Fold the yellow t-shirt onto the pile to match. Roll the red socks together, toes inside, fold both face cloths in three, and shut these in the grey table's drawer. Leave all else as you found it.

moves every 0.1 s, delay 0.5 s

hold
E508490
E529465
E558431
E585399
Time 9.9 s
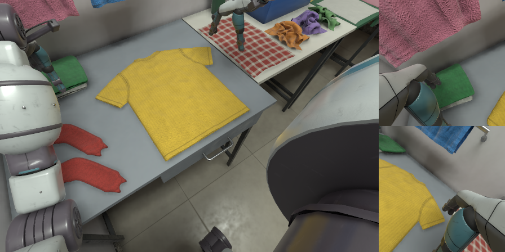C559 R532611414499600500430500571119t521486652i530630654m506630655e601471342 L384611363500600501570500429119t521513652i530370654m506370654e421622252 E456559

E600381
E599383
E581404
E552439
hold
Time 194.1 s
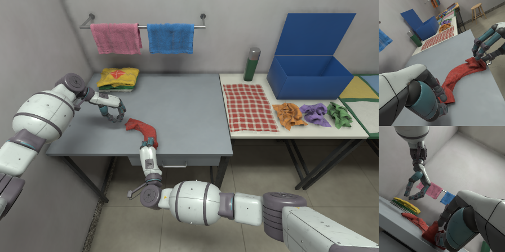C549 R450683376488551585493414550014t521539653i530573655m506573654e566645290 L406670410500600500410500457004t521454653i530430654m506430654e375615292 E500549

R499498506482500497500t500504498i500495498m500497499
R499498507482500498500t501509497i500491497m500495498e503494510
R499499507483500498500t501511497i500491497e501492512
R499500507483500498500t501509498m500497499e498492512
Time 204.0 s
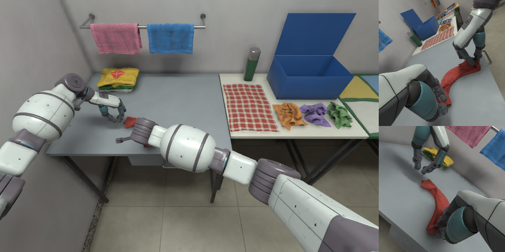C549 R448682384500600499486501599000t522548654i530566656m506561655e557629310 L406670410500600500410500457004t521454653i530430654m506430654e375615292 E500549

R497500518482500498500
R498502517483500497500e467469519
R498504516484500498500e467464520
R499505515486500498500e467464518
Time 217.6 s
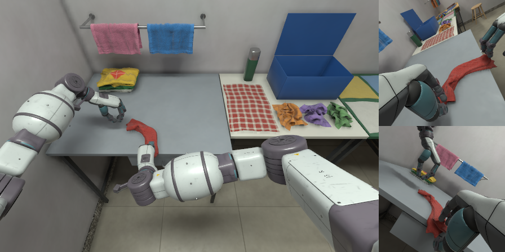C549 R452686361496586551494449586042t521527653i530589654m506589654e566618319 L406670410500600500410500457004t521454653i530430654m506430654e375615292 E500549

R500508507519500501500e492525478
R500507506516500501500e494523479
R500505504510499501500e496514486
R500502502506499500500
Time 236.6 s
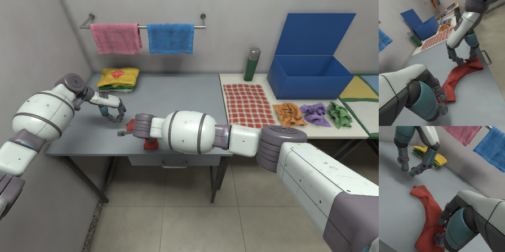C549 R450681391500600504493496600020t521538653i530578655m506579654e562611325 L406670410500600500410500457004t521454653i530430654m506430654e375615292 E500549

hold
hold
hold
hold
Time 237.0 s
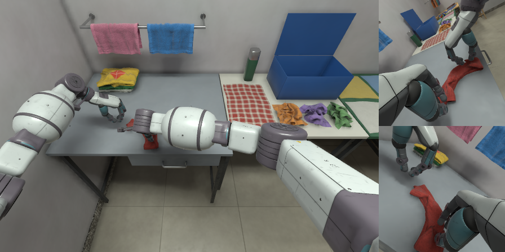C549 R450680391500600500493500600020t521538653i530578655m506579654e562609326 L406670410500600500410500457004t521454653i530430654m506430654e375615292 E500549

hold
R500500496t500498500i500502500m500501500
R499499491t500495500i500506500m500505500
R499498486t500492500i500509500m500508500
R500498482t500491500i500509500m500509500
R501500480
R500501479
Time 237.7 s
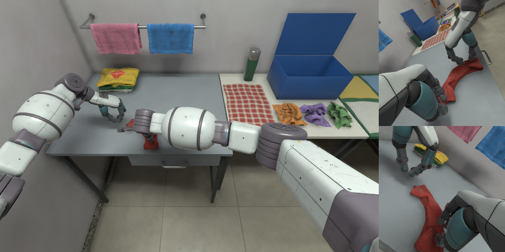C549 R450680391500600500493500600020t521538653i530578655m506579654e562609326 L406670410500600500410500457004t521454653i530430654m506430654e375615292 E500549

R500503482e503503498
R500506485
R500509492
R500511496
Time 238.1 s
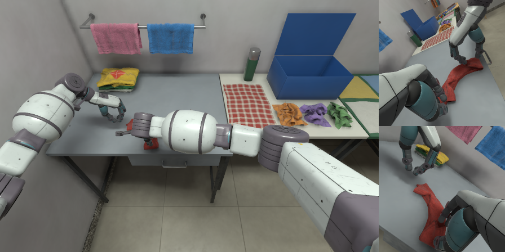C549 R450680385500600500493500600038t521529653i530587655m506587654e563611325 L406670410500600500410500457004t521454653i530430654m506430654e375615292 E500549

R500512499
R500511500
R500510500
R500508500
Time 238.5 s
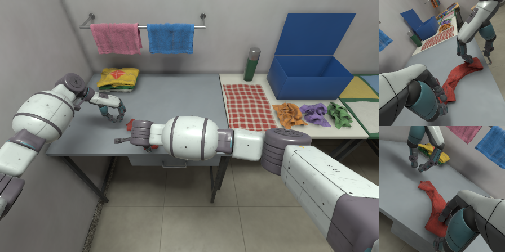C549 R450681378500600500493500600041t521527653i530589655m506589654e565613323 L406669410500600500410500457004t521454653i530430654m506430654e375615292 E500549

R499506499
R500505499
Ri500501500
Rm500501501
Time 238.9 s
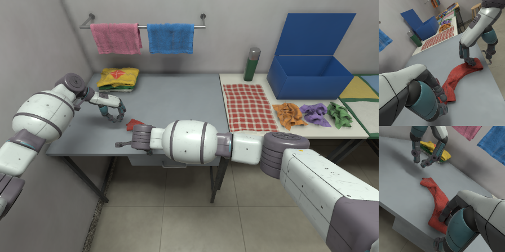C549 R450686378500600500493500600041t521527653i530589655m506589654e564615322 L406670410500600500410500457004t521454653i530430654m506430654e375615292 E500549

R500504500
hold
hold
Rm501502501
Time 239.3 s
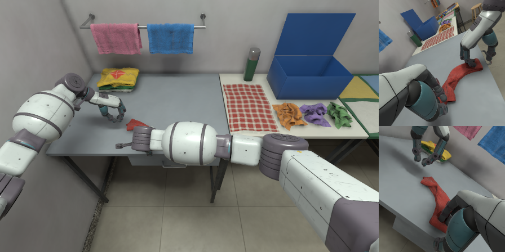C549 R450687378500600501493499600041t521527653i530589654m506589654e564616321 L406670410500600500410500457004t521454653i530430654m506430654e375615292 E500549

R500503500i500501501
R500501499
R500501497
R501502494499501500500e500499501
R501502490500502500500
R501503487503502500500
R501505484507502500500
R501506482511502500500m499500500
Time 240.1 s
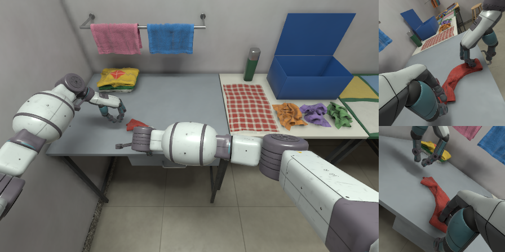C549 R450687378500600501493499600042t521527653i530589655m506589654e564616321 L406670410500600500410500457004t521454653i530430654m506430654e375615292 E500549

R501507481514502500500i500499499m499499500
R501508482516502500500e500513489
R501508485518502500500e498512490
R501508487519502500500e495513490
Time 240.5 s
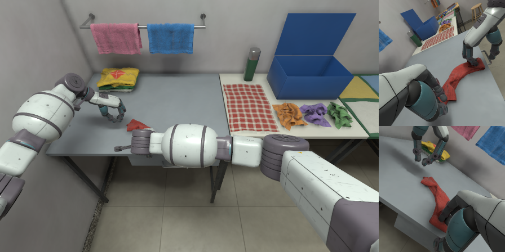C549 R450687374499600503495497600043t521527653i530590655m506591655e565617320 L406670410500600500410500457004t521454653i530430654m506430654e375615292 E500549

R500509489519501500500i500499500m500498500e494514489
R500509492520501500500e492513489
R500509495520501500500e490512490
R500509496520500500500e488511490
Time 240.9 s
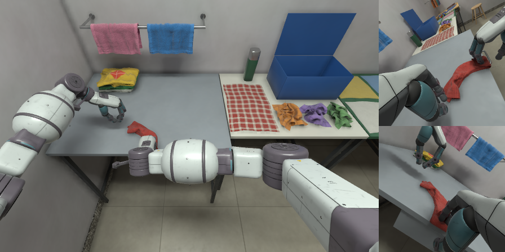C549 R451688368499598521498479598043t521527653i530590655m505591655e566622316 L406669410500600500410500457004t521454653i530430654m506430654e375615292 E500549

R501509498520500499500i501498500m501498499e488511491
R500508499519500500500e486510492
R500508499516500500500
R500505500512500500500i500499500
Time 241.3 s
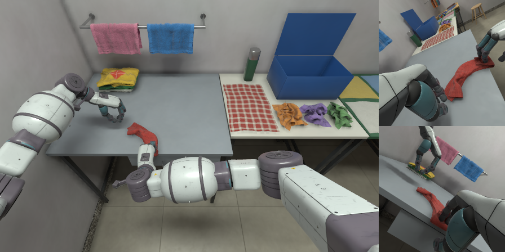C549 R451691365500587549500451587043t521527653i530590654m505590655e563628312 L406669410500600500410500457004t521454653i530430654m506430654e375615292 E500549

R500503501508500500500
R500502500i499500500
Rm499499500
hold
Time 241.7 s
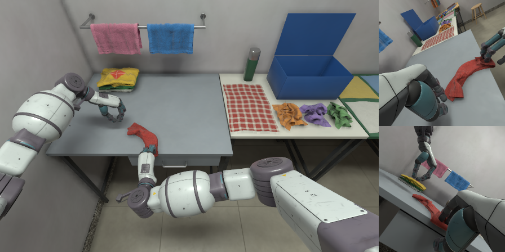C549 R451693365500573568500432573042t521527653i530589654m506589654e559631309 L406669410500600500410500457004t521454653i530430654m506430654e375615292 E500549

hold
hold
hold
hold
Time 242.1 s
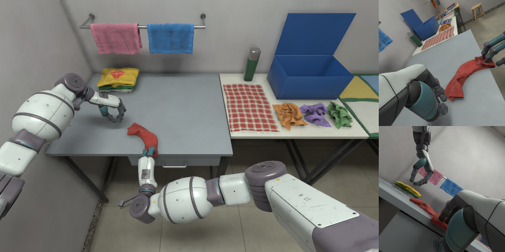C549 R451694366500564577500423564041t521527653i530588654m506589654e556632307 L406669410500600500410500457004t521454653i530430654m506430654e375615292 E500549

Ri500501500
Ri500500501
R500501501501500500500t500503500i500496500m500496500
R500501501504500500500t500504500i500495500m500495500
R500500501506500500500t500504500i500493499
R500500501506500500500t500504500i500494500m500495500
R500500502505500500500t500503500i500494500m500495500
R500500502504500500500t500503500i500495500m500495500
R500499502504500500500t500503500i500494500m500495500
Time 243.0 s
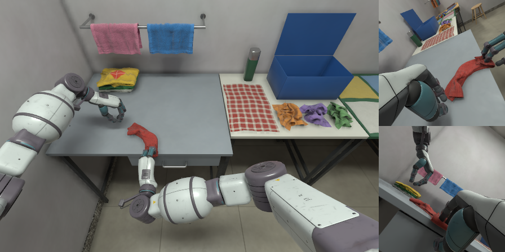C549 R451694366500563578500422563039t521528653i530588655m505588654e556632307 L406669410500600500410500457004t521454653i530430654m506430654e375615292 E500549

R500499502505500500500t500504501i500494500m500494500
R500499502505500500500t500504500i500494500m500494500e499506493
R500499501504500500500t500504500i500493499m500494499e500508491
R500499501504500500500t500506500i500493500m500494500e500507492
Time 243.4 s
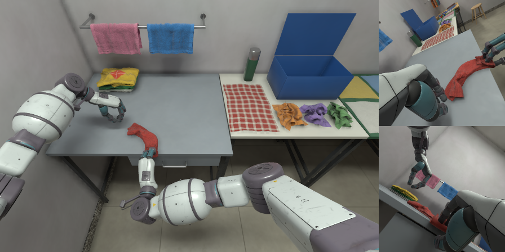C549 R451693366500557582500418557029t521532653i530582655m505583655e554633306 L406669410500600500410500457004t521454653i530430654m506430654e375615292 E500549

R500498501505499500500i500493500m500494500
R499498501t500505500i500494500m500495500
R500497502502500500500t500506500i500492499m501493499
R500497502t500506500i500492499m501493500
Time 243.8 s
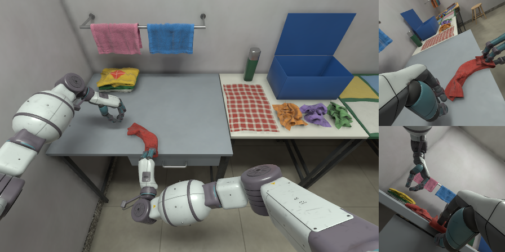C549 R451692367500551586500414551018t522537653i530575655m505576655e554635304 L406670410500600500410500457004t521454653i530430654m506430654e375615292 E500549

R500497501t500506500i500492499m500494500
Rt500508499m500494499
R500499500t500505498m500497498
R500500499t500512497i499491497m500495498
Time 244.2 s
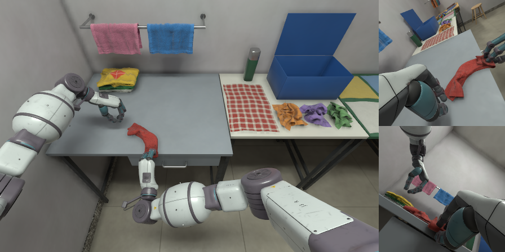C549 R451691367499547588500412547008t522542654i530569656m505571655e553636303 L406669410500600500410500457004t521454653i530430654m506430654e375615292 E500549

Rt501518495i499488496m500494497
Rt501520494i499487495m501493497
Rm501494497
hold
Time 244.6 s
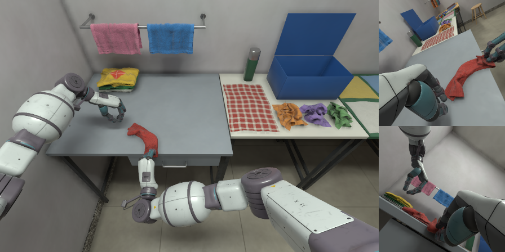C549 R451690368500547588500412547001t522543655i530565655m506565656e553636304 L406669410500600500410500457004t521454653i530430654m506430654e375615292 E500549

hold
R500498501497500500500
R500496501495500500500
R500494502493500500500
R500495501493500500500
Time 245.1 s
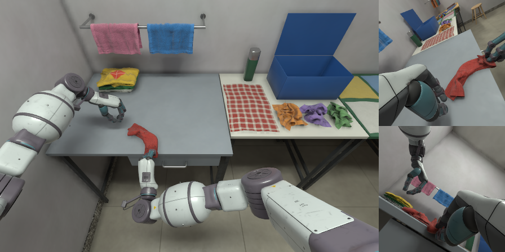C549 R451690367500547588500412547000t521545654i530564655m506564655e554636304 L406669410500600500410500457004t521454653i530430654m506430654e375615292 E500549

R500495501492500500500
R500495501492500500500
R500494502491500500500
R500493502491500500500e507493507
R500492503490500500500
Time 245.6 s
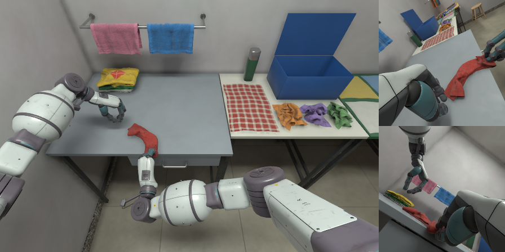C549 R451688368500553585500415553000t521545654i530564655m506564655e556635305 L406669410500600500410500457004t521454653i530430654m506430654e375615292 E500549

R500493503489500500500
R500494503488500500500
R500493503487500500500
R500492504486500500500t502519494e508491508
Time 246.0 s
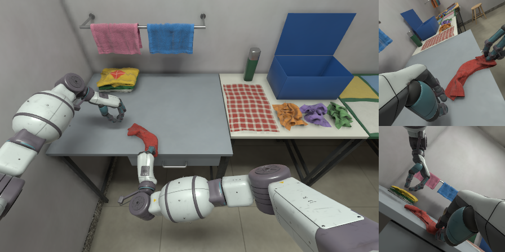C549 R451687368500561579500421561000t521545654i530564655m506564655e559634306 L406669410500600500410500457004t521454653i530430654m506430654e375615292 E500549

R500492505485500500500e507489509
R500492506484499500500e507489509
R500493505483499500500e506491507
R500493506482500500500e505491508
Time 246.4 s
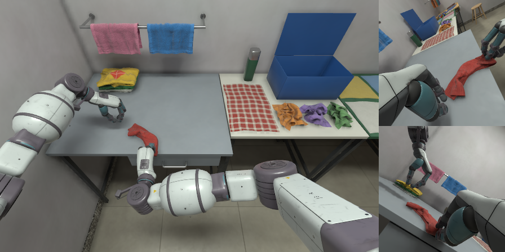C549 R451685368500572569500431572000t521545654i530564655m506564655e562631308 L406670410500600500410500457004t521454653i530430654m506430654e375615292 E500549

R500492507482500500500e503490509
R500493508482500500500e502489509
R501495507481499500500e501489509
R500495508480499500500e499489509
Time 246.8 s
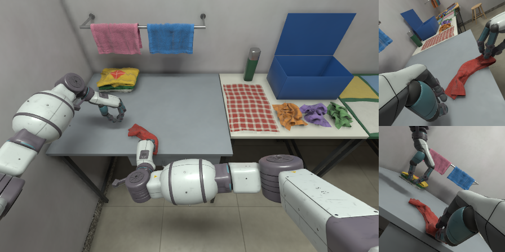C549 R451682370500585553499447585000t521545654i530564655m506564655e565627311 L406669410500600500410500457004t521454653i530430654m506430654e375615292 E500549

R500495509480499500500e497489510
R499496509481499500500e495489510
R500497509481499499500
R500497509482499499500
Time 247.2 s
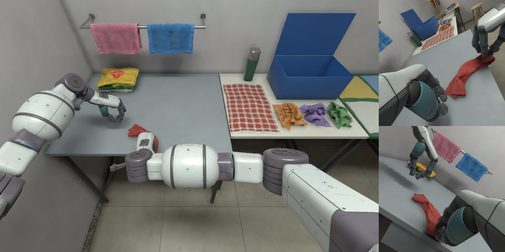C549 R451680371500595531499469595000t521545654i530564655m506563654e566624315 L406669410500600500410500457004t521454653i530430654m506430654e375615292 E500549

R499497509482499500500
R499500509482499500500
R500500509483499500500
R500500509484498499500
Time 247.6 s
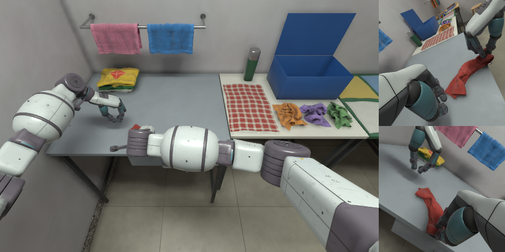C549 R451679373500600504497496600000t521545654i530564655m506563654e565619318 L406670410500600500410500457004t521454653i530430654m506430654e375615292 E500549

R500500508485499499500e484490508
R499501508486499499500e483490508
R499502507487499500500
R500503507487499500500
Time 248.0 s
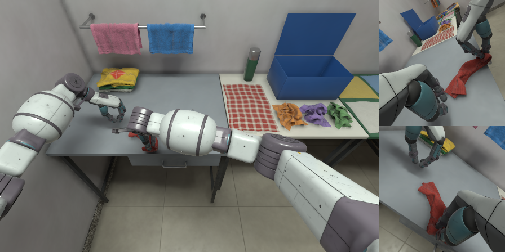C549 R451678376501598479496521598000t521545654i530564655m506563654e561616321 L406670410500600500410500457004t521454653i530430654m506430654e375615292 E500549

R500502507488499499500
R499502508490499499500
R498503509491498499500
R499505512492498499500
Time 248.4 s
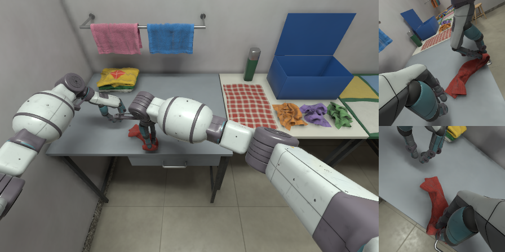C549 R450678378503591459494541591000t521545654i530564655m506562654e555612324 L406669410500600500410500457004t521454653i530430654m506430654e375615292 E500549

R499506514492498499500e475484507
R499509515494498499500e476479509
R498509516496498500500e476477509
R498510515498498500500e477481507
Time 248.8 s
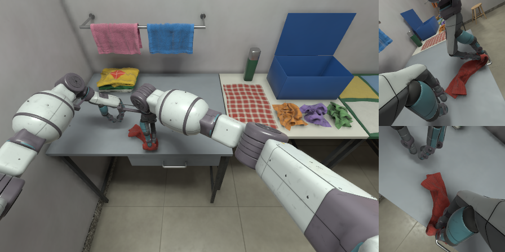C549 R450678380505583444493556582000t521545654i530564655m506562654e547610326 L406669410500600500410500457004t521454653i530430654m506430654e375615292 E500549

R499509515499498500500e479484505
R499506509e488491503
R499502504e497497501
Re502500500
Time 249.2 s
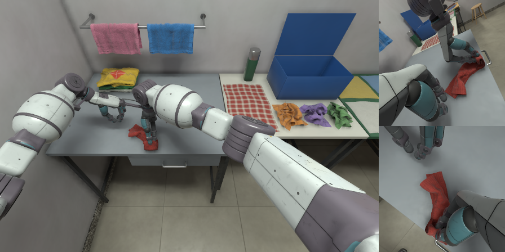C549 R450681385508576435492565575000t521545654i530564655m506562654e537604329 L406669410500600500410500457004t521454653i530430654m506430654e375615292 E500549

R501500500501500500500
hold
hold
R499499500507500501500t501517494i499490496m500498498e519500503
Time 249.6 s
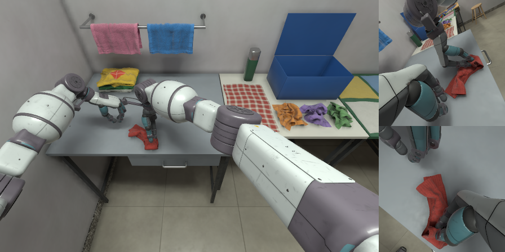C549 R449684390510574433490568573000t521545654i530564655m506562654e528597330 L406670410500600500410500457004t521454653i530430654m506430654e375615292 E500549

R499498500513500502500t501507497i499500499m500505500
R501497500517500502500t500496499i500512500m500514501
R501497500517500503500t500492499i500512499m500515501
R500498501517500503500t500490500i500515499m500513501
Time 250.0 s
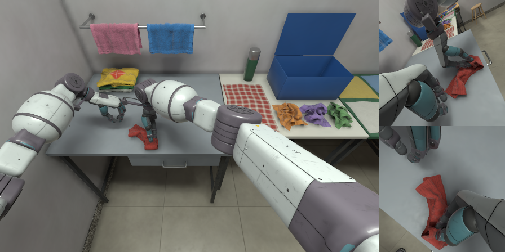C549 R449684390509574434489567574000t521545654i530564655m506562654e529597331 L406669410500600500410500457004t521454653i530430654m506430654e375615292 E500549

R499499502517500503500i500508500m500506500e528500501
R499500501517500502500t500498500m500502500
R500499501517500502500i500499500
R500500500517500503500i500499500
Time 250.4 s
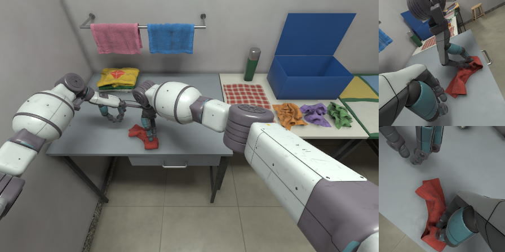C549 R449684391508583445488555582002t521545653i530567655m506568654e539598332 L406670410500600500410500457004t521454653i530430654m506430654e375615292 E500549

R501500499517500503500
R501501497517500502500
R501501496517500502500
R500501496516500502500e512506496
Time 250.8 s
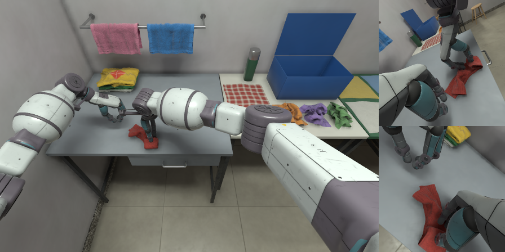C549 R449684393505594467487533593023t521536653i530580655m506580655e550599332 L406670410500600500410500457004t521454653i530430654m506430654e375615292 E500549

R500500497513500502500
R500500498510500501500
R500501498508500501500
hold
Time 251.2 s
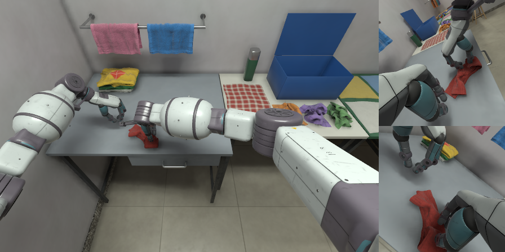C549 R449684393501600490486510599023t521537653i530579655m506580655e558601331 L406670410500600500410500457004t521454653i530430654m506430654e375615292 E500549

R500501500502500500500
hold
hold
hold
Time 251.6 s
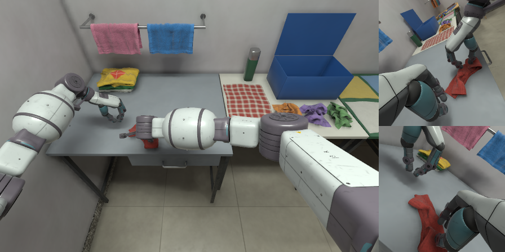C549 R449683393499600509486491599022t521537653i530579655m506580655e562604329 L406669410500600500410500457004t521454653i530430654m506430654e375615292 E500549

hold
hold
hold
R500498499498500500500t501498500i500502500m500502500
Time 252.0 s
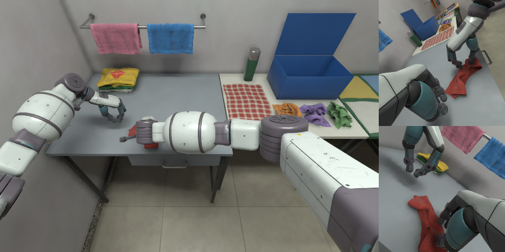C549 R449684393498599514486486598022t521537653i530579655m506580655e562605329 L406669410500600500410500457004t521454653i530430654m506430654e375615292 E500549

R500495499496500500500t501494500i500505500m500505500
R500492500494500499500t501489500i500509500m500508500
R500490501493501499500t500488500i500510500m500510500
R499490501493501499500t499493500
R499490500493501499500
R500492496495501499500
R501493492498502500500e502495502
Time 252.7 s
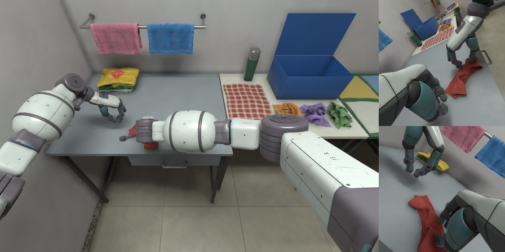C549 R449683392498599511486489598026t522535653i530581655m506582655e562604329 L406670410500600500410500457004t521454653i530430654m506430654e375615292 E500549

R501497484e505499500
R502498479500501500500e507502498
R503501476500501500500e507505497
R502502478500501500500
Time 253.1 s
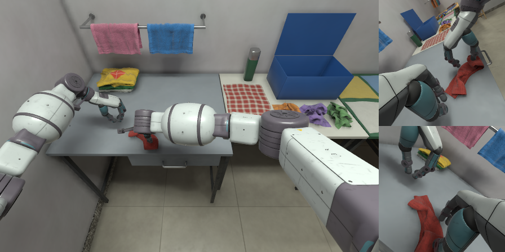C549 R449679392500600502487498599046t521525653i530591655m506591655e561601331 L406670410500600500410500457004t521454653i530430654m506430654e375615292 E500549

R501505482500501500500
R501507486499501500500
R501510492
R500511496
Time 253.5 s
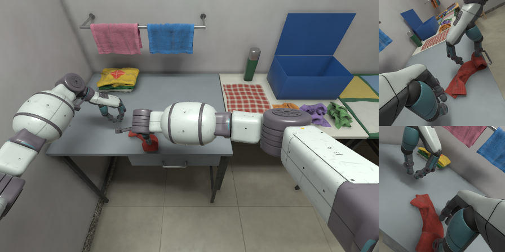C549 R449677386500600500489500599047t521524653i530591655m506591655e563601331 L406670410500600500410500457004t521454653i530430654m506430654e375615292 E500549

R500512498
R500511500
R500509500
R500507500
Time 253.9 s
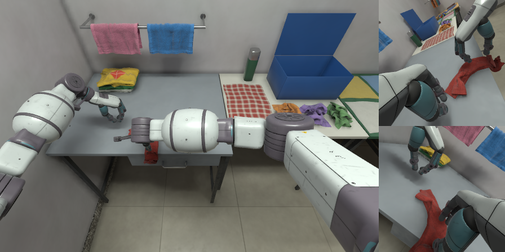C549 R450679379500600500491500600047t521524653i530591655m506591655e565603329 L406670410500600500410500457004t521454653i530430654m506430654e375615292 E500549

R500505500
R500504500
Re498498501
hold
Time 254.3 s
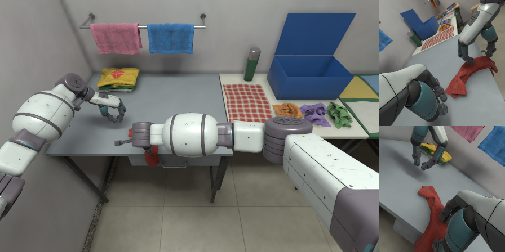C549 R450683378500600500491500600047t521524653i530591655m506591655e565606328 L406670410500600500410500457004t521454653i530430654m506430654e375615292 E500549

hold
hold
hold
hold
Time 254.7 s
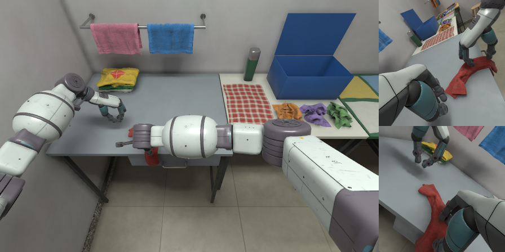C549 R450686378500600500491500600047t521524653i530591655m506591655e564607327 L406670410500600500410500457004t521454653i530430654m506430654e375615292 E500549

hold
hold
hold
hold
